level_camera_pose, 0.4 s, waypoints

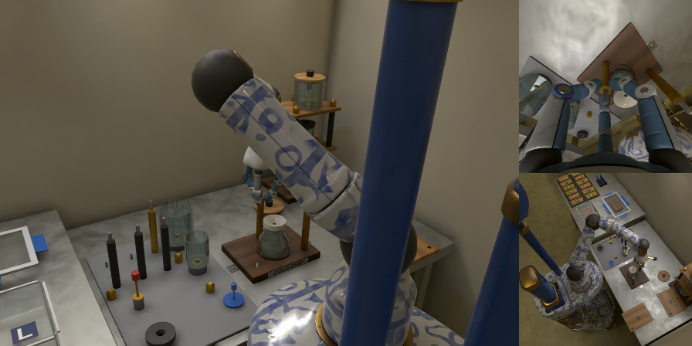R 19 534 969, 0 100 0, 74 0 -67, 12, tips 0 -14 146, 13 7 146, -13 6 146. Base. Camera 676, 1 43 90, 100 -3 0
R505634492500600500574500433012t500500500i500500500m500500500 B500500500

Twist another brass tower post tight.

R505634492500600500591501459016t500498500i501501500m498502500
